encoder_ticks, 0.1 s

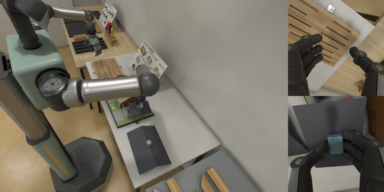R joints 98 29 -121 100 -62 2 91, 514 -164 91, 0 0 -100, 36 93 0, 24, tips 0 -21 145, 23 20 146, 0 20 146, -23 18 146. L joints 102 75 -111 96 -80 2 40, 464 501 163, 0 0 -100, -33 94 0, 53, tips 0 36 145, 23 -34 147, 0 -34 147, -23 -34 147. Torso joints 815. Base. Camera 81 -763 995, 41 54 -73, 83 -55 7
3159,2380,666,3183,1348,2068,3079,24,0,-21,145,23,20,146,0,20,146,-23,18,146,3210,2899,781,3140,1138,2070,2506,53,0,36,145,23,-34,147,0,-34,147,-23,-34,147,815,0,0,2048

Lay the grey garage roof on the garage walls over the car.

3158,2344,662,3208,1358,2058,3027,9,0,-11,142,23,15,145,0,14,145,-23,15,145,3209,2899,781,3140,1138,2070,2506,54,0,37,145,23,-34,147,0,-34,147,-23,-34,147,815,0,0,2048
